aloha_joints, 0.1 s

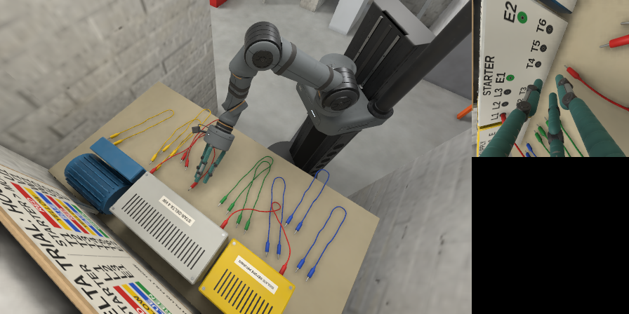R joints -58 74 55 118 -49 -61 -126, 625 213 78, 59 57 -57, 40 -82 -41, 30. Torso joints 820. Base. Camera 585 518 831, -13 -43 -90, -97 25 3
[-1.007, 1.292, 0.961, 2.051, -0.861, -1.057, -2.194, 0.23, 0.820, 0.000, 0.000, 0.000]

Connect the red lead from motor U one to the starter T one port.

[-1.009, 1.293, 0.966, 2.053, -0.860, -1.058, -2.199, 0.23, 0.820, 0.000, 0.000, 0.000]
